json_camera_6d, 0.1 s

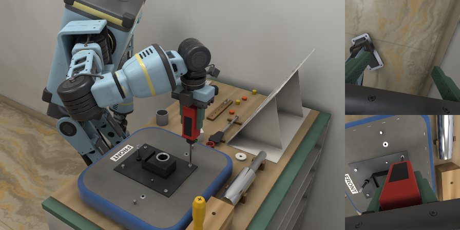R 55 20 1027, 0 85 53, 83 30 -47, 42. L -303 208 2103, -3 79 61, 56 -49 67, 110. Base. Camera 1648, 0 -84 -54
{"right": {"position": [0.055, 0.020, 1.027], "rotation": [0.558, -0.443, 0.701, 0.830, 0.298, -0.471], "gripper": 0.042}, "left": {"position": [-0.303, 0.208, 2.103], "rotation": [-0.828, -0.366, 0.425, 0.559, -0.494, 0.666], "gripper": 0.110}, "base": [0.000, 0.000, 0.000]}

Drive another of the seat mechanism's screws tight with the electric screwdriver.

{"right": {"position": [0.055, 0.030, 1.033], "rotation": [0.558, -0.444, 0.701, 0.830, 0.305, -0.467], "gripper": 0.032}, "left": {"position": [-0.302, 0.208, 2.103], "rotation": [-0.828, -0.366, 0.424, 0.559, -0.494, 0.666], "gripper": 0.110}, "base": [0.000, 0.000, 0.000]}
